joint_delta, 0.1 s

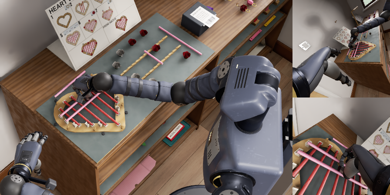R joints 26 17 -13 84 -4 -78 43, 620 -315 27, 2 0 -100, 83 -55 1, 0, tips 17 40 105, 20 50 106, 7 44 66, -10 42 58, -22 41 53. L joints 71 18 -46 45 108 -81 -70, 658 71 249, -2 -41 -91, -5 91 -40, 96, tips 15 12 123, 21 -106 124, 4 -106 125, -13 -107 122, -28 -104 102. Torso joints 709. Camera 296 711 1621, 3 -56 -83, -99 -14 5

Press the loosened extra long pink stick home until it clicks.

R499498497482500509500501t504522485i505481485m500501498r500501498l500501498 L505493499484500497494500
